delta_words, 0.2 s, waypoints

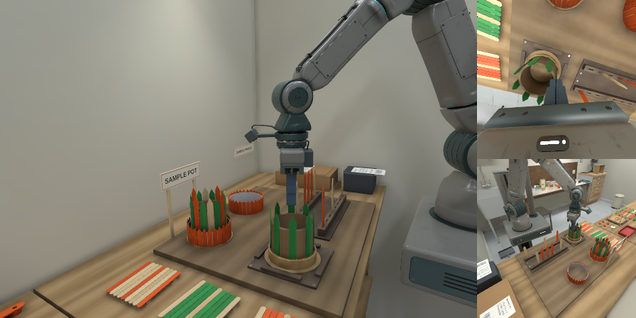R 110 223 584, 0 100 1, 16 -1 99, 1. Camera 363, -1 21 98, 100 4 0

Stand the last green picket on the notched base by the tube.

R down 9 close 1
